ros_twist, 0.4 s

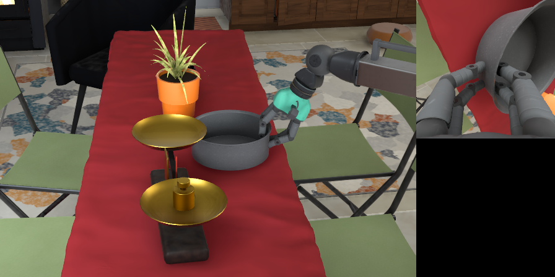R 716 575 49, 20 42 -89, 37 80 46, 0, tips 19 -6 145, 18 8 146, -18 8 146, -18 -8 146. Camera -633 1183 800, 85 -28 -45, -31 -95 1

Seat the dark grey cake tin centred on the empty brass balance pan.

twist: {linear: {x: -0.001, y: 0.000, z: 0.097}, angular: {x: 0.02, y: -0.01, z: 0.00}}
gripper: {position: 0.000}
thumb: {thumb_x: 0.000, thumb_y: -0.003, thumb_z: 0.002}
index: {index_x: 0.000, index_y: 0.000, index_z: 0.000}
middle: {middle_x: 0.000, middle_y: 0.000, middle_z: 0.000}
ring: {ring_x: 0.000, ring_y: 0.000, ring_z: 0.000}
